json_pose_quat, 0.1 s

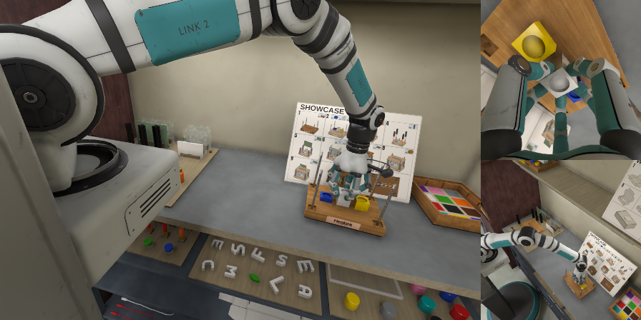R 533 -485 77, -1 -2 -100, 8 100 -3, 36, tips 0 -28 147, 24 -8 146, 15 20 146, -15 20 146, -24 -8 146. Base. Camera -138 -282 486, 87 20 -46, 25 -97 6
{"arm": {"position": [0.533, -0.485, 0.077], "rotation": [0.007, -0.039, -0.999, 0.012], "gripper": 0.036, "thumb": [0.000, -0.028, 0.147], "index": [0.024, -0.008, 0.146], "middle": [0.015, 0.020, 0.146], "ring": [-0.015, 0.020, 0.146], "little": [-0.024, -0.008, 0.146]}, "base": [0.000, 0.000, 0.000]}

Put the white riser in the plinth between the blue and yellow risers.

{"arm": {"position": [0.533, -0.486, 0.076], "rotation": [0.004, -0.039, -0.999, 0.007], "gripper": 0.021, "thumb": [0.000, -0.013, 0.140], "index": [0.004, -0.003, 0.136], "middle": [0.014, 0.005, 0.141], "ring": [-0.014, 0.006, 0.140], "little": [-0.005, -0.004, 0.136]}}
